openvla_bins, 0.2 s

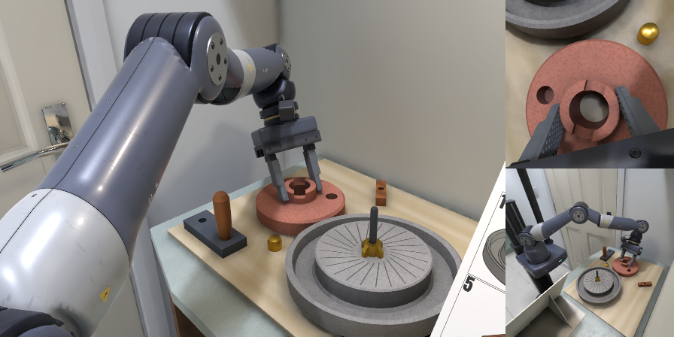R 84 37 857, 26 97 2, -90 25 -36, 58. Base. Camera 486, -7 -89 -45

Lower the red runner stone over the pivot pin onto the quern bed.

128 126 127 128 128 128 107 128 128 128
